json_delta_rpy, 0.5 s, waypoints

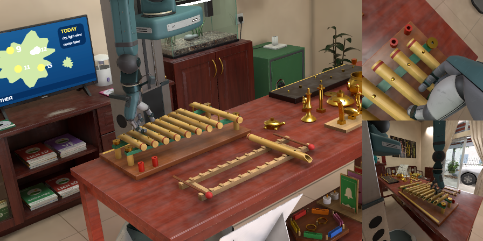R 229 -307 906, 15 58 -80, -20 -77 -60, 18, tips 15 24 124, 15 70 125, 7 43 72. Base. Camera 1426 -1499 1551, -61 70 -36, 77 63 -10

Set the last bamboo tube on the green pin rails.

{"arm": {"position": {"x": 34.7, "y": -1.8, "z": 19.6}, "thumb": {"thumb_x": 0.1, "thumb_y": -0.3, "thumb_z": 0.0}, "index": {"index_x": 0.0, "index_y": -0.5, "index_z": -0.1}, "middle": {"middle_x": 0.0, "middle_y": 0.0, "middle_z": 2.0}}}
